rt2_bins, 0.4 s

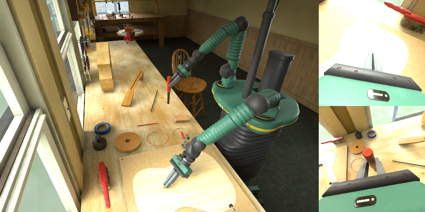R 490 -204 307, 71 0 -71, 0 -100 0, 25. L 685 340 43, 65 15 -74, 23 -97 0, 4. Base. Camera 882 898 895, -23 -81 -55, -96 28 0

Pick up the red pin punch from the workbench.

0 128 128 128 128 128 128 255 128 129 125 123 152 128 255 128 128 128
